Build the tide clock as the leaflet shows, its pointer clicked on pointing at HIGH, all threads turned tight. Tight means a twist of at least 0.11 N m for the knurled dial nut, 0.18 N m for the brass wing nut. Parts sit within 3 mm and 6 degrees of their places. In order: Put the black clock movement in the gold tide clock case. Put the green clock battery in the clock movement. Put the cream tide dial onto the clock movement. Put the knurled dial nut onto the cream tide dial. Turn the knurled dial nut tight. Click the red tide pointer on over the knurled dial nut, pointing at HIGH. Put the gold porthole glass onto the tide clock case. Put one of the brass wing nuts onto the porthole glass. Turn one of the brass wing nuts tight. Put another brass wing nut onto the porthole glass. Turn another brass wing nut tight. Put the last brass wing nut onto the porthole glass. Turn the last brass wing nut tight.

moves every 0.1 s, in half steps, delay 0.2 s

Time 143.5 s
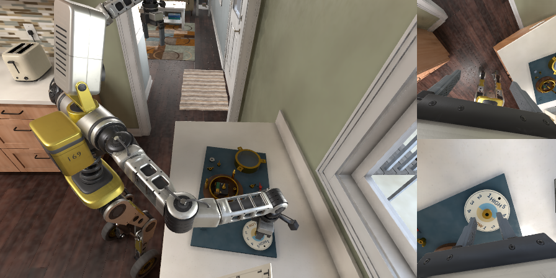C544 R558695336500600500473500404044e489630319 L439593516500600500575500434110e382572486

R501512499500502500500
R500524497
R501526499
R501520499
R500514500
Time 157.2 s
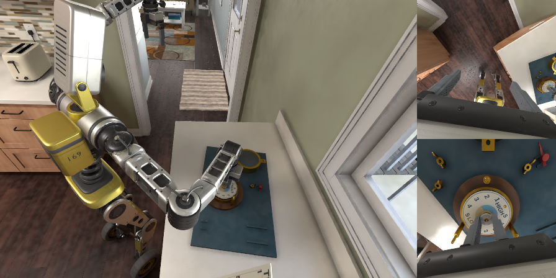C544 R527690382500600500588500453024e490629320 L439593516500600500575500434110e382572486

R499500501500606500500e499504501
R500500500500606500500
R500502500500606500500
R500502500500606500500
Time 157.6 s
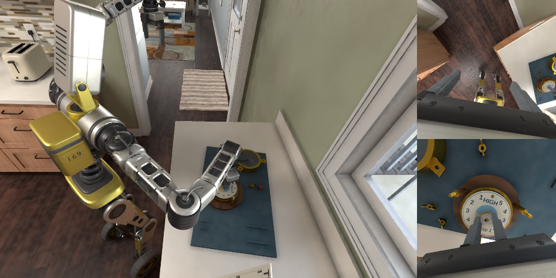C544 R527690382500600500529500404024e490629320 L439593516500600500575500434110e382573486

R500500500500606500500
R500500500500606500500
R500500500500606500500
R500500500500606500500
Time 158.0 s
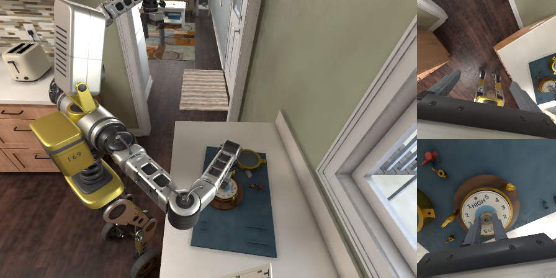C544 R527690382500600500453500411024e490629320 L439593516500600500575500434110e383573486

R500502500500606500500e501506501 Le500498500
R500502500500606500500
R500500500500598500500
R500500500500562500500
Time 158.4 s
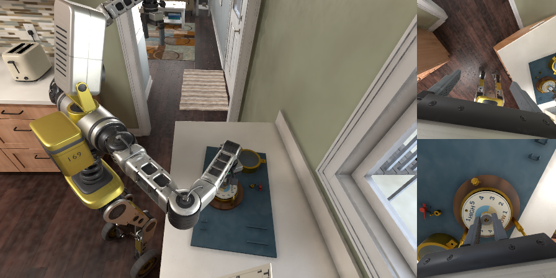C544 R527690382500600500405500470024e490630321 L439593516500600500575500434110e383573486

R500502500500522500512
R500502500500492500500
R500500500500472500500
R500498500500440500500
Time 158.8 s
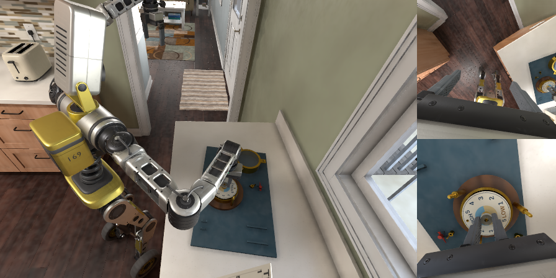C544 R527691382500600500401500516035e490630321 L439593516500600500575500434110e382573486

R500498500500412500500
R500500500500398500500
R500500500500396500500
R500500500500394500500
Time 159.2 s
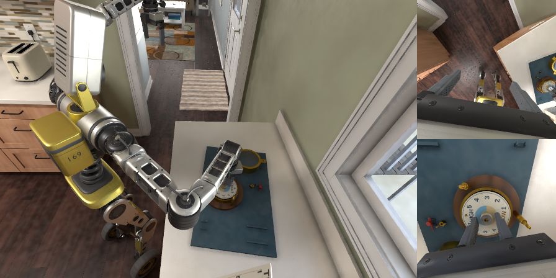C544 R527690382500600500403500476036e490629321 L438593516500600500575500434110e382573486

R500500500500394500500
R500500500500394500500e500506500 Le500498500
R500500500500396500500
R501498501500396500500
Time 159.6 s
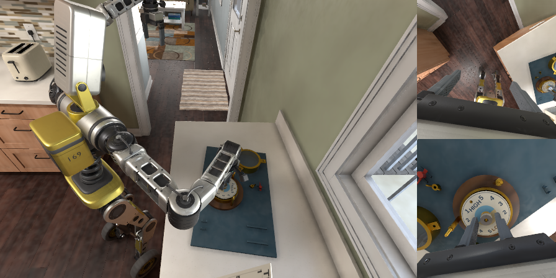C544 R527691382500600500448500415036e490629321 L439593516500600500575500434110e382573486

R499500499500394500500
R500500500500394500500
R500500500500394500500
R500500500500394500500
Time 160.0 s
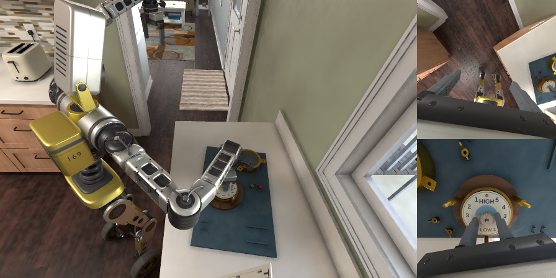C544 R527690382500600500523500403036e490630321 L439593516500600500575500434110e382572486

R500500500500396500500
R500500500500396500500
R500500500500394500500
R500500500500394500500e500506500 Le500498500
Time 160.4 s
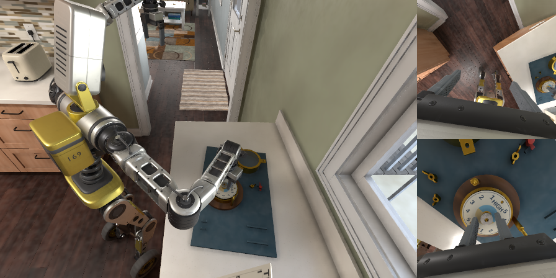C544 R527690382500600500584500446036e490629321 L439593516500600500575500434110e382572486

R500500500500396500500
R500500500500396500500
R499502499500394500500
R500500500500394500500
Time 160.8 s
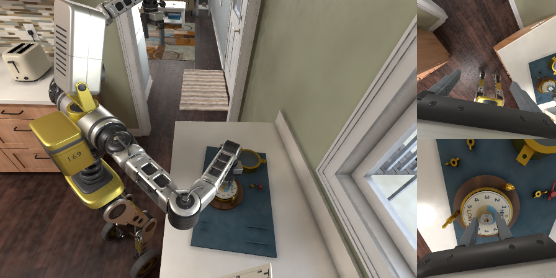C544 R527690382501600500598499521036e490630320 L439593516500600500575500434110e382572486

R500498500500394500500
R500500500499394501500
R500500500500396500500
R500500500500396500500
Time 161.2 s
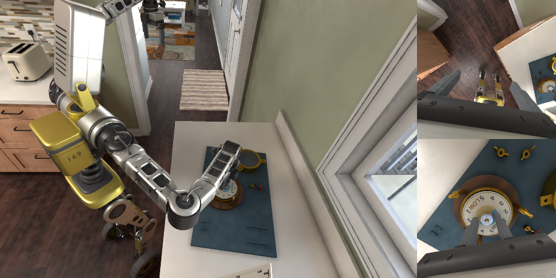C544 R527690382500600500555500584036e490629320 L439593516500600500575500434110e382572486

R500500500500402500500
R501500501500438500500e501506501
R501500501500476500500 Le499500501
Re499502501
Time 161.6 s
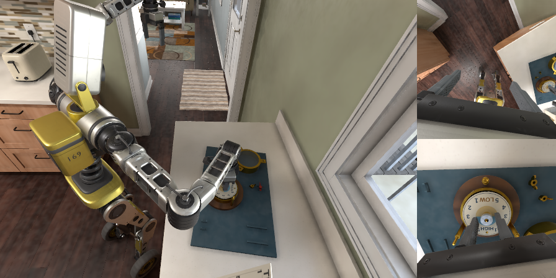C544 R527690382500600500482500598036e490629320 L438593516500600500575500434110e382572486

R499500499500500500479
hold
R500500500
hold
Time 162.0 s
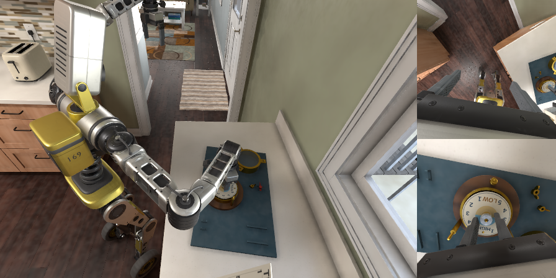C544 R527690382500600500472500596025e490630320 L438593516500600500575500433110e383573486

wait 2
R500500500500544500500
R500500500500590500500
R500500500500606500500
R500500500500606500500
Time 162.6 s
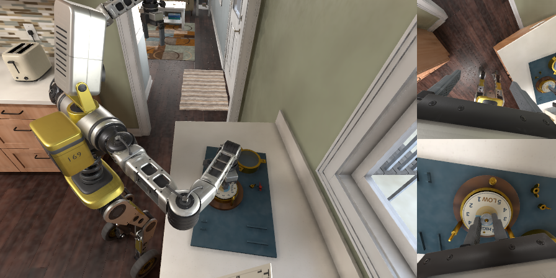C544 R527690382500600500484500599024e490630320 L439593516500600500575500434110e383573486

R500500500500608500500
R500500500499608501500
R500500500499608501500
R500500500500608500500e500506500 Le500498500
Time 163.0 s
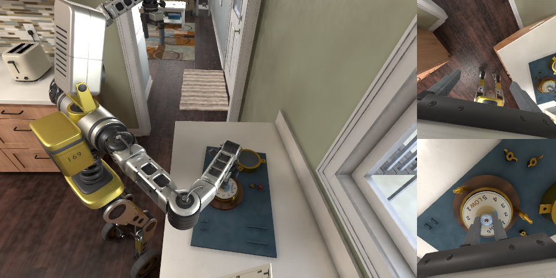C544 R527690382500600500559500581024e490629320 L439593516500600500575500434110e383573486

R500500500500608500500
R500500500500608500500
R499500499500608500500
R499500499500608500500
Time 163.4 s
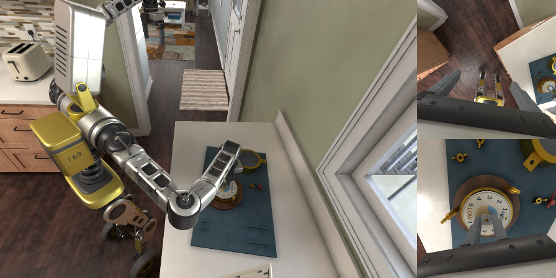C544 R527690382500600500599500515024e490630321 L439593516500600500575500434110e383573486

R500500500500608500500
R500500500500608500500
R500500500500606500500
R500500500500606500500
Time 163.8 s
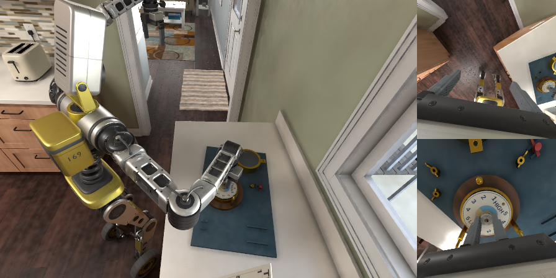C544 R527691382500600500580500439024e490629320 L439593516500600500575500434110e383573486

R500500500500608500500
R500500500500608500500e500506500 Le500498500
R500500500500608500500
R500500500500608500500
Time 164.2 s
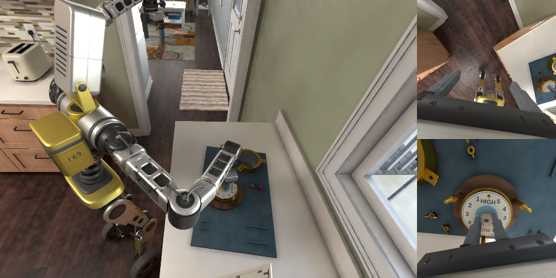C544 R527691382500600500513500401024e490629321 L439593516500600500575500434110e383573486

R499500501500608500500
R499500501500608500500
R500500500500608500500
R500500500500608500500
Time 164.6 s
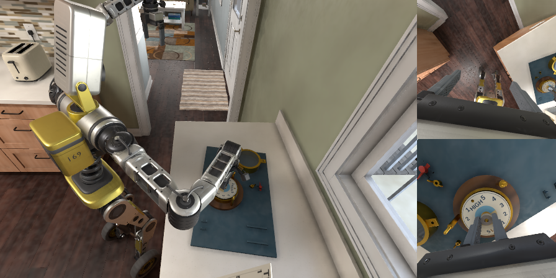C544 R527691382500600500438500421024e490630321 L439593516500600500575500434110e382572486

R500500500500608500500
R500500500500600500500
R500500500500562500500
R500500500500522500511
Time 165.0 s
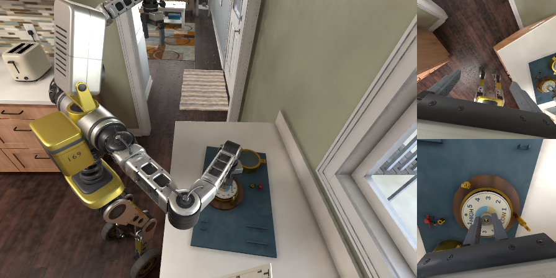C544 R527691382500600500401500489024e490629321 L439593516500600500575500434110e382572486

R500500500500492500500
R500500500500472500500
R500500500500440500500e500508500 Le500498500
R500500500500412500500
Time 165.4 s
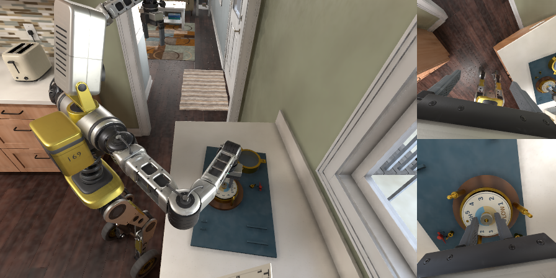C544 R527691382500600500401500514035e490629320 L439593516500600500575500434110e382572486

R501498501500398500500
R499502499500396500500
R500500500500396500500
R500500500500396500500
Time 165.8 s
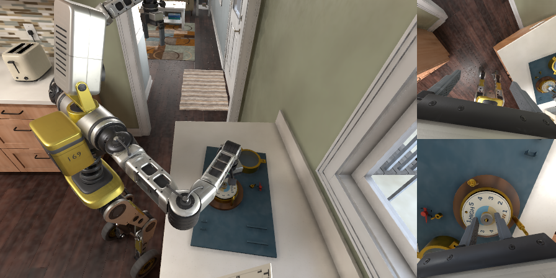C544 R527691382500600500409500458035e490630321 L439593516500600500575500434110e382572486

R500500500500394500500
R500500500500394500500
R500500500500396500500
R500500500501396499500
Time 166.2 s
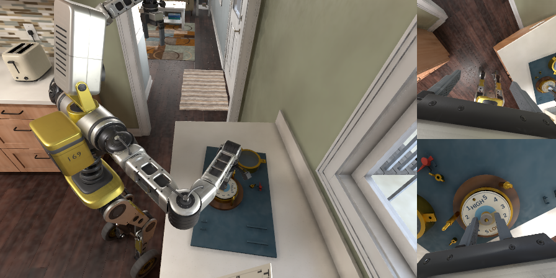C544 R527691382500600500464500407035e490629321 L439593516500600500575500434110e382572486

R500500500500394500500
R500500500500394500500e500506500 Le500498500
R500500500500396500500
R501498501501396499500
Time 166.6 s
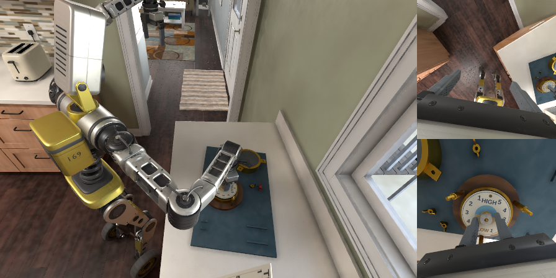C544 R527691382500600500540500408035e490629321 L439593516500600500575500434110e382572486

R499502499500396500500
R500500500500396500500
R500500500500394500500
R501500501500394500500
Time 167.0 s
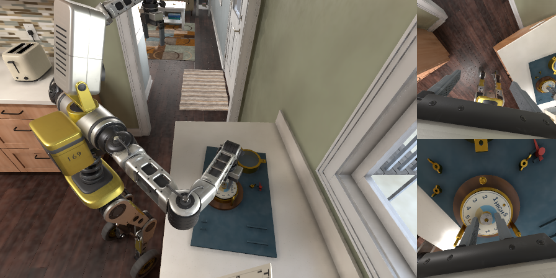C544 R527691382500600500593500462035e490630320 L439593516500600500575500434110e382572486

R500500500500396500500
R500500500500396500500
R500500500500394500500
R500500500499394501500e500504503
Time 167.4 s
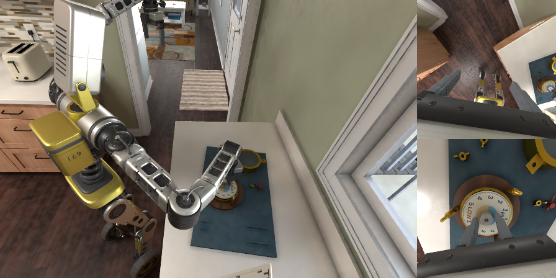C544 R527691382500600500593500538035e490629320 L439593516500600500575500434110e382572486

R500500500500396500500
R500500500500396500500
R500500500500396500500
R500500500500402500500
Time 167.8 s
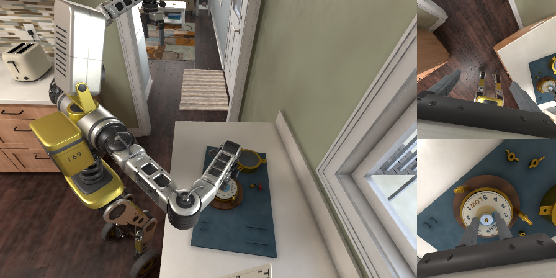C544 R527691382500600500540500592035e490630321 L439593516500600500575500434110e383573486

R500500500500438500500
R500500500500476500500
R500500500
R500500500500500500479
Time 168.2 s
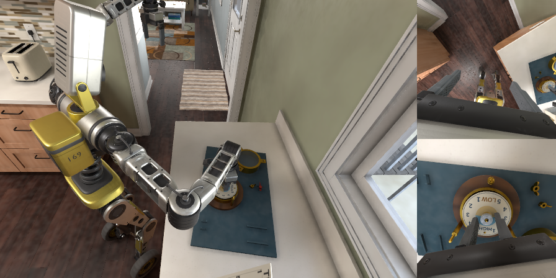C544 R527691382500600500476500597035e490629320 L439593516500600500575500434110e383573486

hold
hold
hold
hold
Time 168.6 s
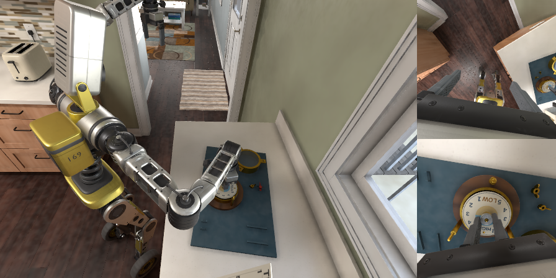C544 R527691382500600500474500597025e490629320 L439593516500600500575500434110e383573486

hold
R500500500500546500500
R500500500500590500500
R500500500500606500500
R500500500500606500500
R500500500500606500500
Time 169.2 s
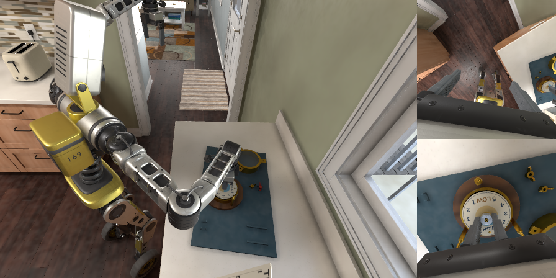C544 R527691382500600500516500599025e490629320 L439593516500600500575500434110e383573486

R500500500500606500500
R500500500500608500500
R500500500500608500500
R500500500500606500500
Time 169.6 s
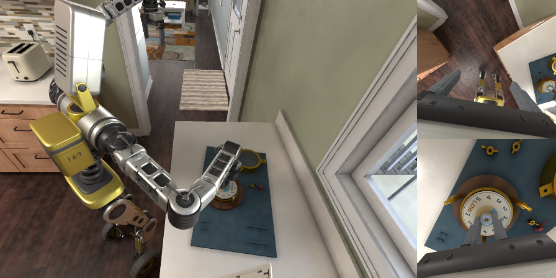C544 R527691382500600500581500559025e490629321 L439593516500600500575500434110e383573486

R500500500500606500500
R500500500500608500500
R500500500500608500500e500504500
R500500500500608500500 Le502498496
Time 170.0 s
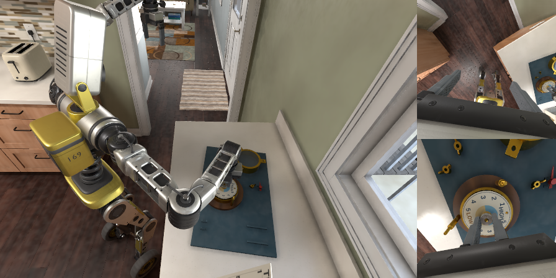C544 R527691382500600500599500484025e490628321 L439593516500600500575500434110e383573486

R500500500500608500500
R500500500500606500500e500502500
R500500500500606500500 Le499500501
R500500500500608500500e500504500
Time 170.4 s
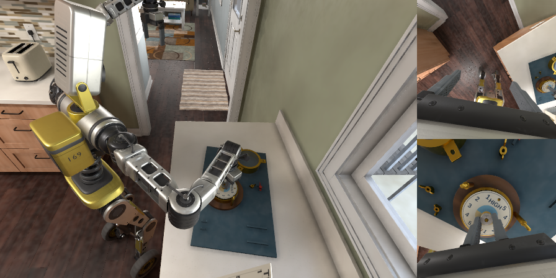C544 R527691382500600500557500418025e491628321 L439593516500600500575500434110e383572485

R500500500500608500500 Le497496500
R500500500500606500500
R500500500500606500500e500502500
R500500500500608500500 Le500500500
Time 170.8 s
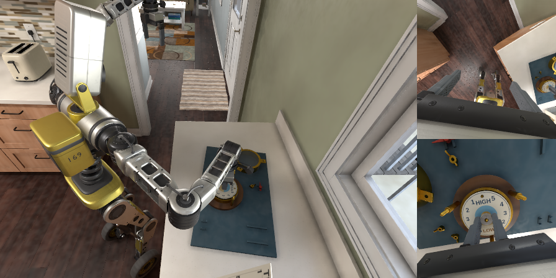C544 R527691382500600500482500402025e491629321 L439593516500600500575500434110e383573485

R500500500500608500500e500504500
R500500500500608500500 Le496496501
R500500500500606500500
R500500500500606500500e500502500
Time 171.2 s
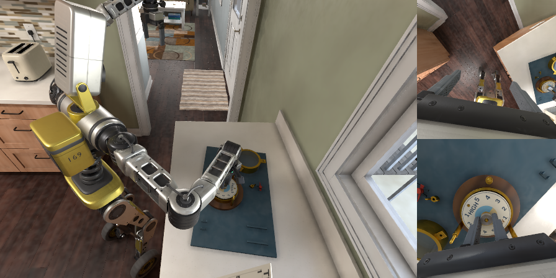C544 R527691382500600500417500443025e490629321 L438593516500600500575500434110e383573485

R500500500500600500500 Le500500500
R500500500500564500500
R500500500500522500511
R500500500500492500500
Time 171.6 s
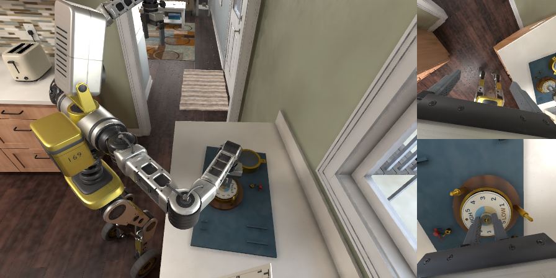C544 R527691382500600500401500513025e490629321 L439593516500600500575500434110e383573485

R500500500500472500500e500506500
R500500500500438500500 Le500500500
R500500500500406500500e500502500
R500500500500390500500
